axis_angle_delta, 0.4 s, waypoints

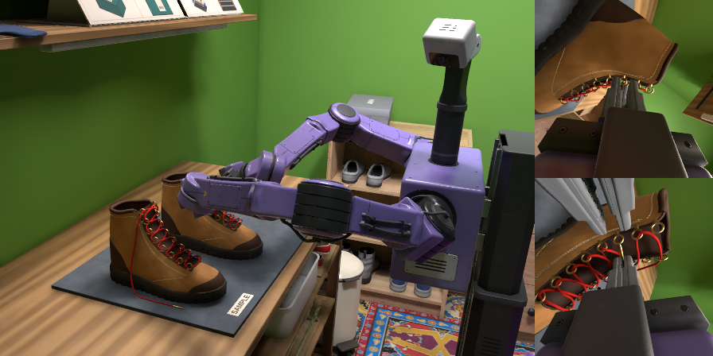R 609 82 158, 83 -22 -51, 48 -19 86, 3. L 617 156 170, 44 -79 -43, 48 -19 85, 12. Base. Camera 58 1267 671, 30 -89 -34, -94 -33 4

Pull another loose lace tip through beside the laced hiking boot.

right position: 0.5 1.1 0.0; rotation: 0.49 -0.15 0.86 8.1; gripper: 0.0
left position: 0.8 -1.7 -0.9; rotation: 0.02 0.06 1.00 0.6
base: 0.0 0.0 0.0
